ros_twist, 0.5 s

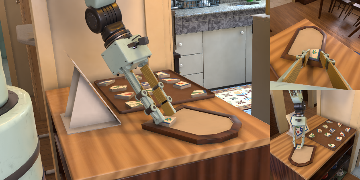R 502 471 49, 34 -46 -82, -80 -60 0, 48. Camera 151 -516 439, 26 92 -29, 95 -29 -7

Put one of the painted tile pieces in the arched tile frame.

twist: {linear: {x: 0.000, y: 0.000, z: -0.001}, angular: {x: 0.00, y: 0.02, z: 0.00}}
gripper: {position: 0.063}
